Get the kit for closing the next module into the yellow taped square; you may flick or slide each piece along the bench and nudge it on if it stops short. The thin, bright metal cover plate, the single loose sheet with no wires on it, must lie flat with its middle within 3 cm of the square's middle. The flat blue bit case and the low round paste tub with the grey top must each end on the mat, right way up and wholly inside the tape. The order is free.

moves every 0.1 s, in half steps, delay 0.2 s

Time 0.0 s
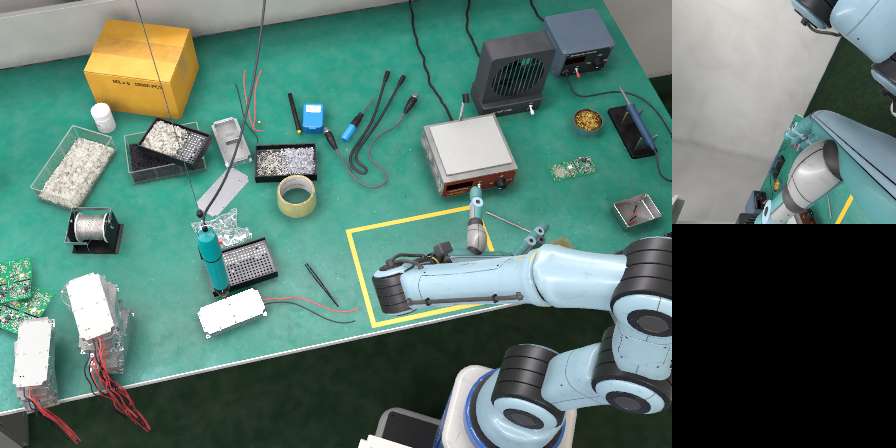C559 R585795432541498591587531461114t518487647i525624648m505625649r485625645l467623622e612724359

hold
Rm500498500
Ri497500500m500477498r500488501l500497501
Ri495500500m500448482r500451492l502474508
Ri494500499m502436454r502430465l507437495
Rm503453449r503440437l509428462
Rm502480464r503472444l505455445
Rl502487455
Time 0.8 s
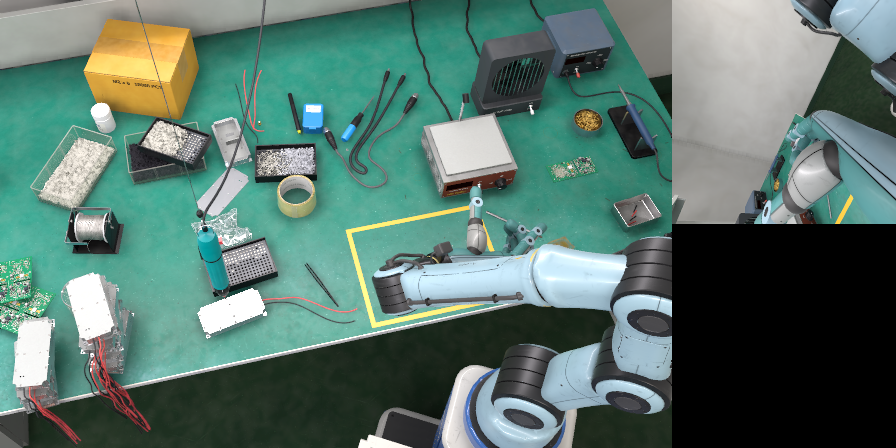C559 R585795432541498591587531461083t518487647i519620649m506557608r487553610l473559617e612724359

Rm500498492l500502484
Ri499501500m500500494r500500498l501500494
R491506502497504505500t500503501i499498500
R476514504494512513500t500507501i500494500
R459524506491522520500t500510501i500491500
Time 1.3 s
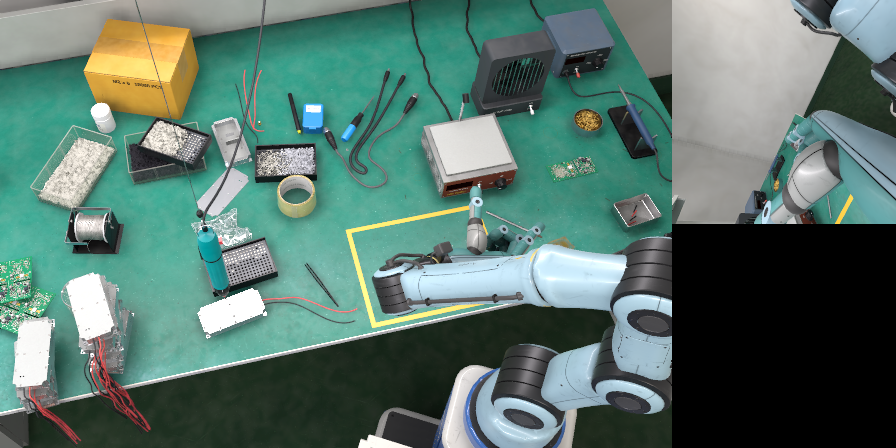C559 R585795432542499591586531461080t518488647i518619649m507552589r488548579l475546572e612724359

R446530508487528526500t500511500i500490499l500500499
R440534509486530529500t500510500i500490500
R437536510487530532500t500510500i500490498
R435536510489532532500t500510499i500494499
R435534512489532532500t500510495i500495496
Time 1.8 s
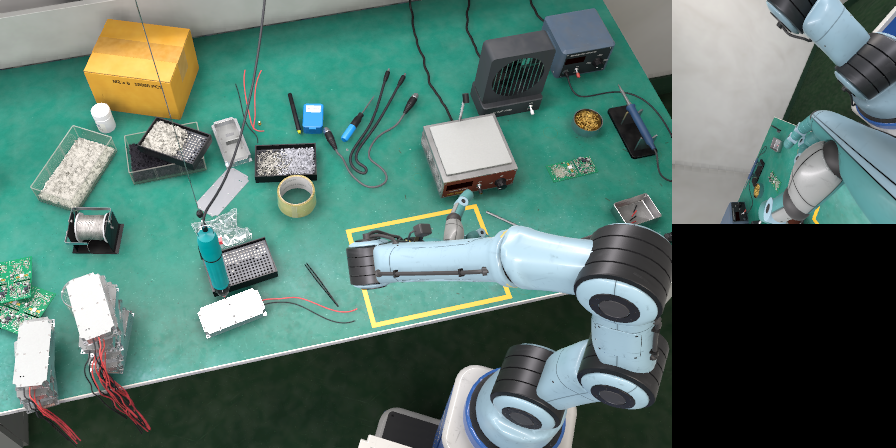C559 R575802433557515581570542442056t518504648i518603649m507552589r488548579l474546571e598723365

R433534511492532531500t500509496i500494498
R433534511492532531500t500515500i501482493m500500497r500501497l501501498
R430534513494532531500t500498502i500500496m501500500r500501500l501500500
R429534512494532531500t500498497i500505498m500500501
R426534514496532532500t500505500i500499501m500499500r500500499l500500499
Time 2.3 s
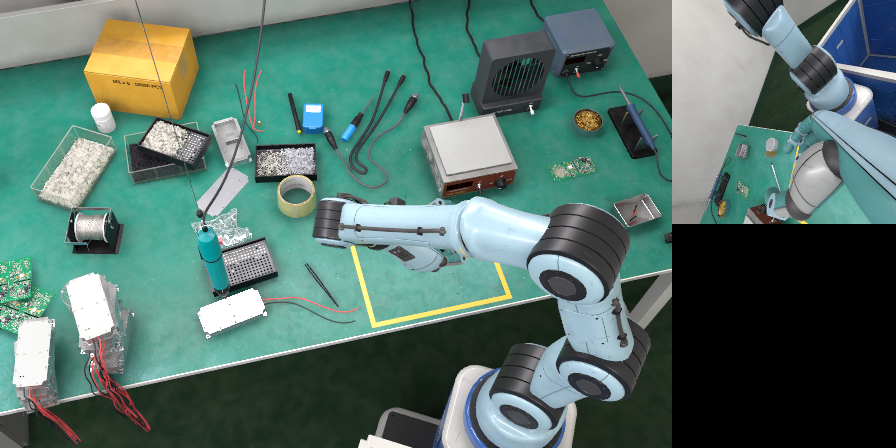C559 R561811434569534564543551425032t518520646i519587642m507552587r488548577l475547570e585724373

R426534514498534532500t500497499i500503500m500500501r500499500l500500501
R426534514500534531500t500500498i500501500
R424532513500536531500t497496496i500506499m500500501r500500501l500500501
R422532514501536529500
R421530516501536529500t500498499i500501500
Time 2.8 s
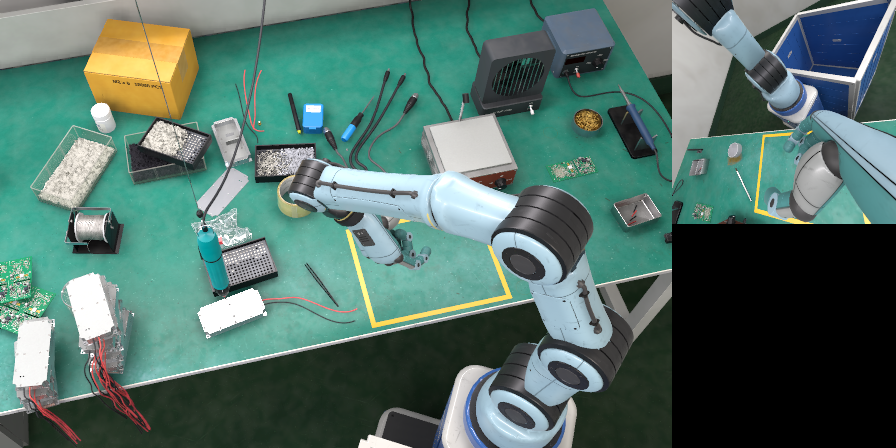C559 R545819436573552545511556418039t518516643i518595643m508552589r488547578l475547571e575725381

R421530518503538528500t501499499
R421530518504538526500
R421528518504538526500t501500500
R420528520502538525500
R422526523502540523500
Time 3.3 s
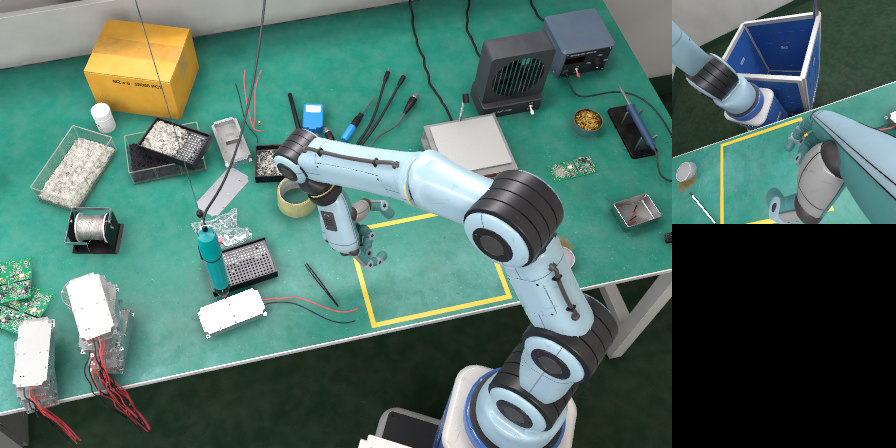C559 R527826439572565525477556420041t517515641i518596643m507552589r488548578l474547571e567728389

R422526523502540523500
R423524525503542521500
R422524527503542521500
R424524528503542521500
R426522530503542521500
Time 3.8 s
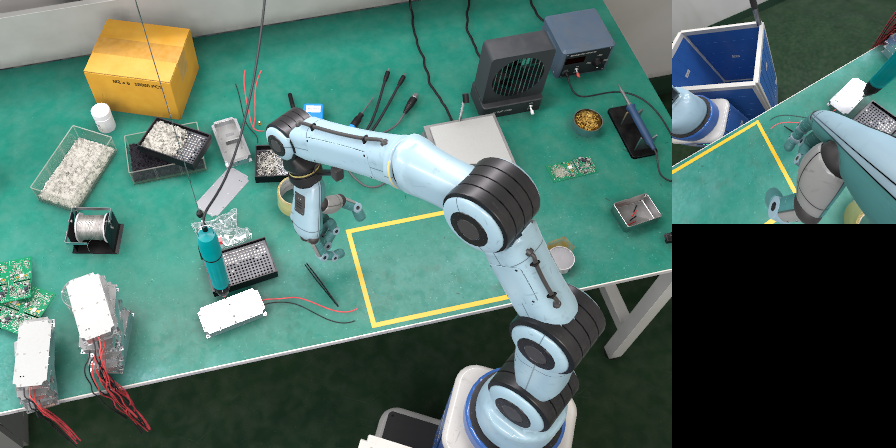C559 R510832443565576505446551433041t518515642i518596643m507552589r488548578l474547571e561732397

R429522533503542521500
R431522534501542521500
R431522535501542521500
R432522538501542521500
R434522538503542519500
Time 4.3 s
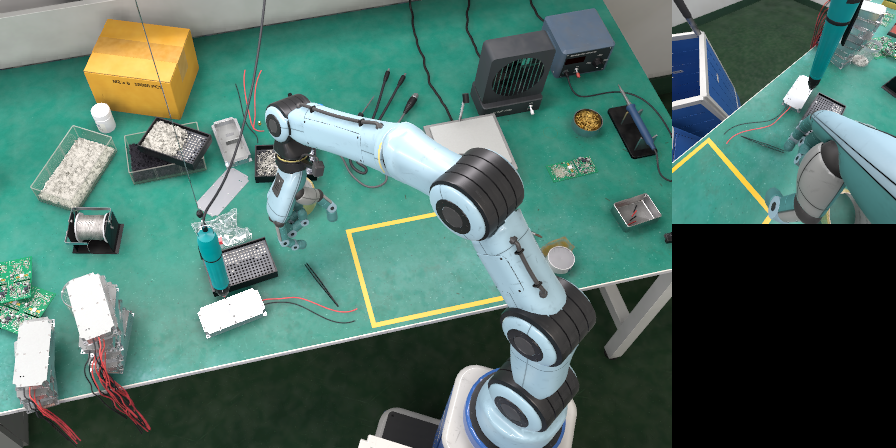C559 R494837449552585487421541454041t518515642i518596643m507552589r488548578l474547571e558735404

R436522539503542519500
R437524541503542519500
R439522544503542519500
R438522546501544519500
R440524546501544519500
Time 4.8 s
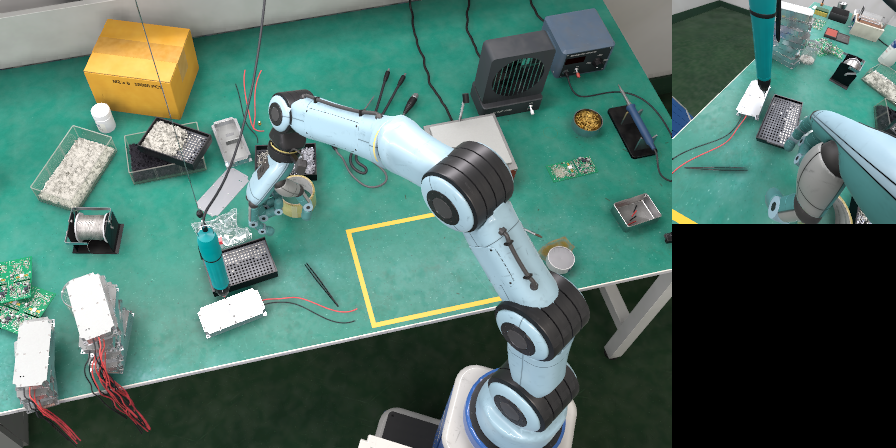C559 R478842457534591475406530482041t518515642i518596643m507552589r488548578l474547571e556739409

R442524549501544519500
R445522552503542519500
R444524556504544518500
R445526558504544518500
R447526558504544518500
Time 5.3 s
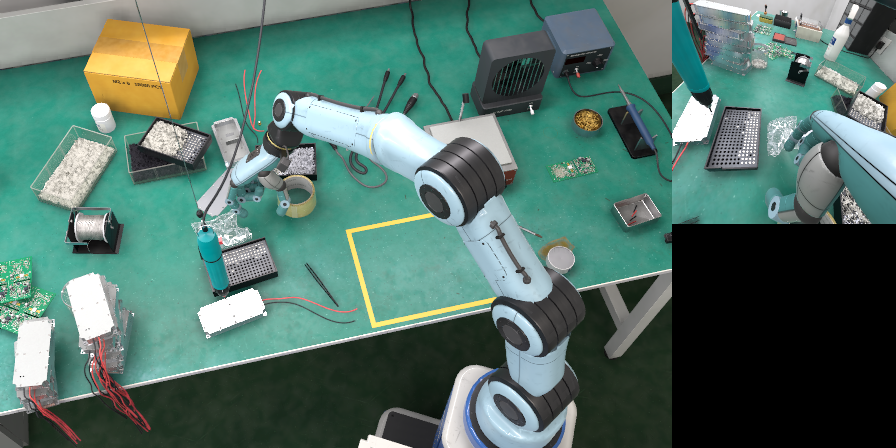C559 R465847468512594468402517513041t518515642i518596643m507552589r488548578l474547571e554742413

R449526561504544518500
R450524563502544517500
R452526566502542517500
R457524561502538517500
R466522551501532513500
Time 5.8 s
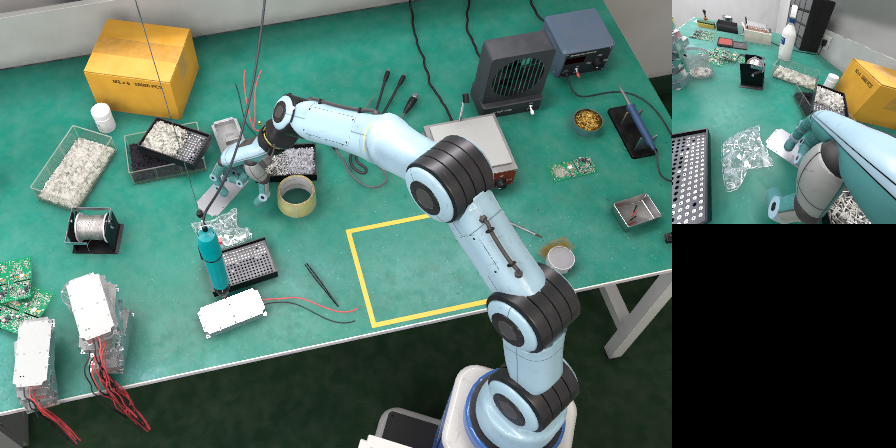C559 R452852481491594468410506543041t518515642i518596643m507552589r488548578l474547571e550747418

R478516536502522509500
hold
hold
hold
hold
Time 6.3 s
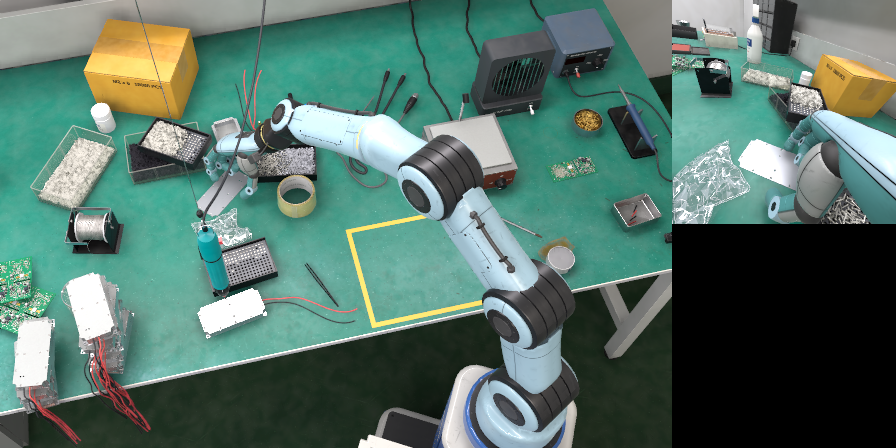C559 R447855489480593470417500556041t518515642i518596643m507552589r488548578l474547571e548750420

R500500500500500500500
hold
R494498498
R485496496
R479498494
R477504494
R483510495
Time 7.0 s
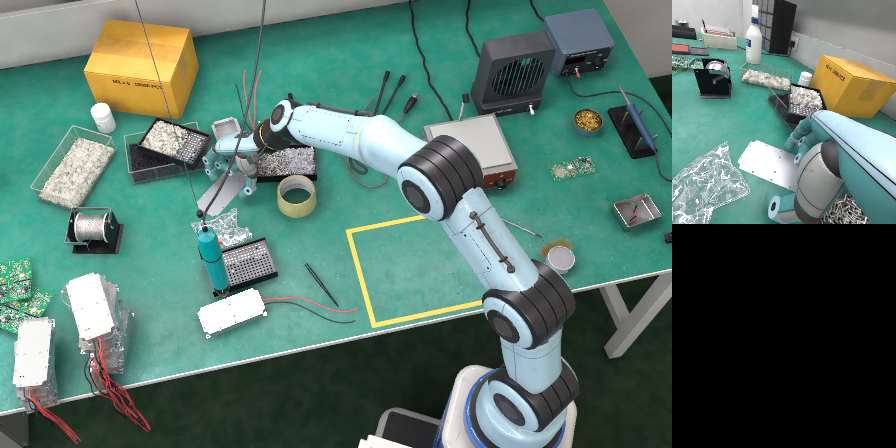C559 R446855488480593471417500556041t518515642i518596643m507552589r488548578l474547571e547750420

R490516499
R496518501
R500520500
R500514500
hold
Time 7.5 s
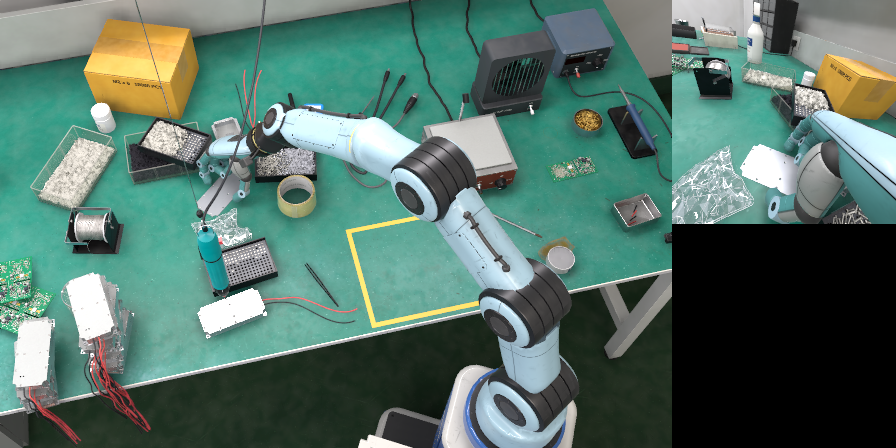C559 R443858488480593470417500556041t518515642i518596643m507552589r488548578l474547571e545752421

Rt499500500
R501510498t498500500
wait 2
R501520498t498502496i499498496
R501528498t499505492i500495492
R501528498t499506492i500495492
